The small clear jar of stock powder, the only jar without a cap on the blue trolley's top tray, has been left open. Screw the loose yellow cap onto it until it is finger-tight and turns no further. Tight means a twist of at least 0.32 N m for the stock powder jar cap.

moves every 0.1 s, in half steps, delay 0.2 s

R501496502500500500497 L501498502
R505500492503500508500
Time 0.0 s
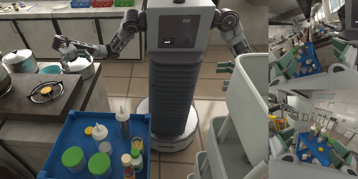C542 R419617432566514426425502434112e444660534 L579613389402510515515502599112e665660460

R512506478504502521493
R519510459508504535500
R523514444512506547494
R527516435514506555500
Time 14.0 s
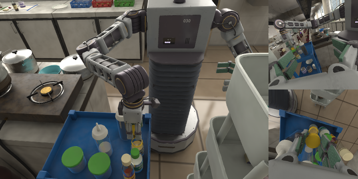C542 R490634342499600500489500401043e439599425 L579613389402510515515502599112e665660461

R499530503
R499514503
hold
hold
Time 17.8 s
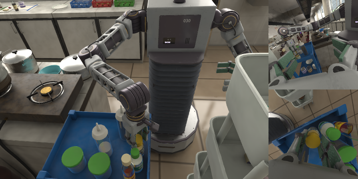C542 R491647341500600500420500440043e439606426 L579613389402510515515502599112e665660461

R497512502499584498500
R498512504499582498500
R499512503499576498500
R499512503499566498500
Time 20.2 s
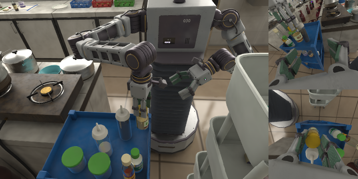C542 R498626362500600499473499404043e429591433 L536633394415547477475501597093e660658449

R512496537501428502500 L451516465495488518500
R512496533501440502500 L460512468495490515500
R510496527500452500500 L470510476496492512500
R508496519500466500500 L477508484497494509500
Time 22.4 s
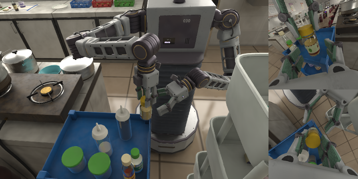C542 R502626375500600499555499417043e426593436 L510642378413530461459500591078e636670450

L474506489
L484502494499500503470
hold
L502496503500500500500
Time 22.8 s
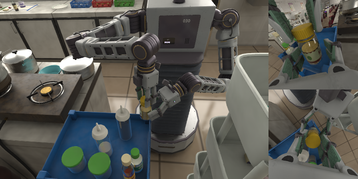C542 R502626375500600499555499417043e426593436 L502645374413530461459500591075e629670447

hold
hold
L499496506
L500496504500500500490
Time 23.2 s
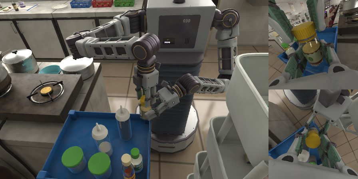C542 R502625375500600500555500417043e426593436 L501645374413529461459500591052e628670447

hold
hold
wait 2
R503496501499520498500
R504496500499540498500e501494497
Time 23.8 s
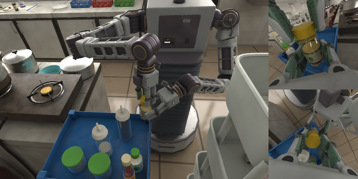C542 R502626375500600500555500417043e426593436 L501645374413529461459500591052e628670447

R504496500497560499500e498474501 Le498498497
R503498498497576499500
R503498498499582498500
R502498499499582498500
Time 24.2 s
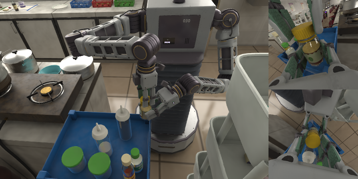C542 R502626375500600500525500403043e425590436 L501645374413529461459500591052e628670447

R502496499499584498500e502492499
R503496501499584498500
R503496501499582498500
R503498501499582498500 L500496504
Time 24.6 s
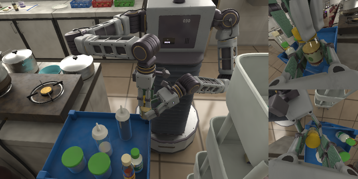C542 R502626374500600500464500407043e425589436 L501645374413530461459499591052e628670447

R502498499499582498500
R502498499499582498500
R503496501498582497500
R503496501498582497500
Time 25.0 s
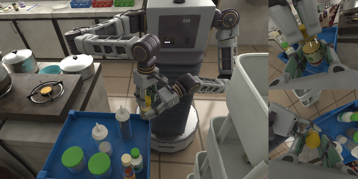C542 R501626374499600500417499444043e425588436 L501645374413530461459499591052e628670446

R503498501498584497500e500498500
R503498501498582497500
R503496501498572497500
R503498501500566496500
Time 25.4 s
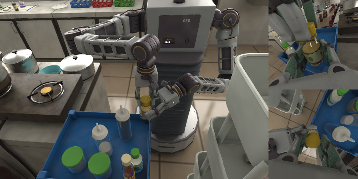C542 R501626374499600500400499502043e425588436 L501645374413530461459500591052e628670447

R503498501498554497500
R504496502498544497500
R504496502498534497500
R506496501498528497500e500498500
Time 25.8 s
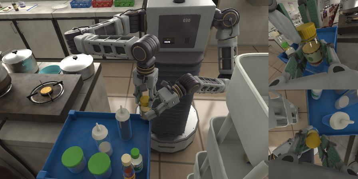C542 R501626374499600500411499545043e425587436 L501645374413530461459500591052e628669446

R504498500498522497500
R504498500498516497500
R503498501498510497500
R503496501498508497500
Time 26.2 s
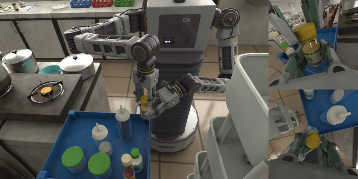C542 R501626374499600501420499560043e425587437 L501645374413530462460500591052e629669446

R504496500498508497500
R504496500498508497500
R504496500498508497500
R503496498498508497500
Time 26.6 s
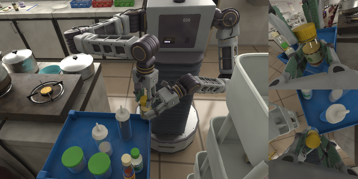C542 R501626374499600501423499563043e425587437 L501645374413530462460500592052e629669446

R503498498498508497500
R503498498497508499500
R504496500497508499500
R504496500496508498500
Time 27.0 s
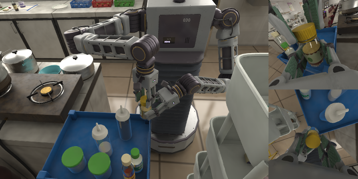C542 R501626374499600501425499566043e425587437 L501645374413530462460500592052e629669446

R503496501498508497500
R502498499498508497500
R503498498496508498500
R503496498496508498500
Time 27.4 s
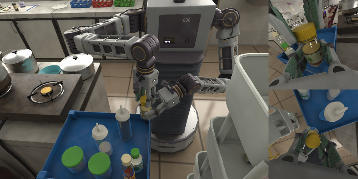C542 R501626374499600501427499569043e425587437 L501645374412530462460500592052e629669446

R504496500497508499500
R504496500496508498500
R503498498496508498500
R503498498498508497500
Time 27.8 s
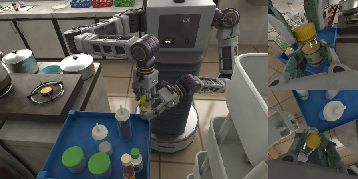C542 R501626374499600501430499571043e425587437 L501645374412530462460500592052e629669446

R502496499496512498500
R504496500496516498500
R504496500497518499500
R503498498497518499500
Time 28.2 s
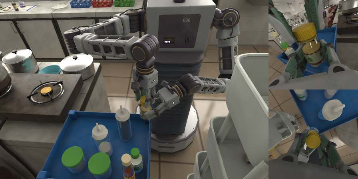C542 R501626374499600501433499575043e425587437 L501645374412530462460500592052e629669446

R502498499496514498500
R501496497496510498500
R502496499497510499500
R502496499497510499500
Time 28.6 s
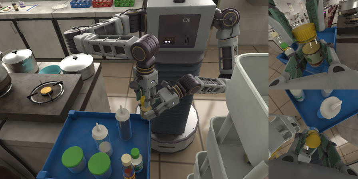C542 R501626375500600501440499580043e425587437 L501645374412530463461499592052e629669446

R501496502500498500500 L503498501500500500500
R501496502
L502498503
hold
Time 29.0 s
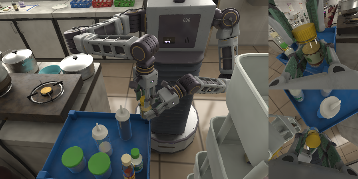C542 R501626374500600501441499580043e424587437 L501645374412530463461499592052e629668445

hold
L503496501500500500526
hold
hold
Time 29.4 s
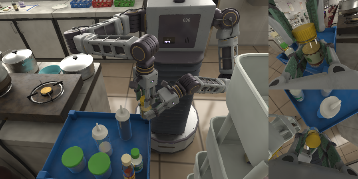C542 R501626375500600501440499580043e424587437 L501645374412530462460499592052e629669446

hold
hold
hold
L508496505
L525490513501500497500
